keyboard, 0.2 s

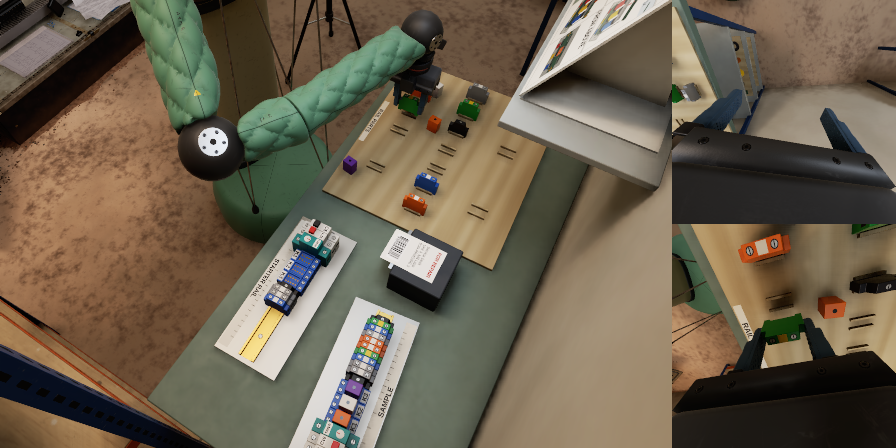R 181 886 854, 0 100 0, 87 0 -48, 53. L 486 701 1214, -1 100 0, 74 0 67, 110. Base. Camera 953, 0 86 50, 100 0 0

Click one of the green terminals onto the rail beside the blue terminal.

R> a22 r10 s37 x8 L> a1 s1
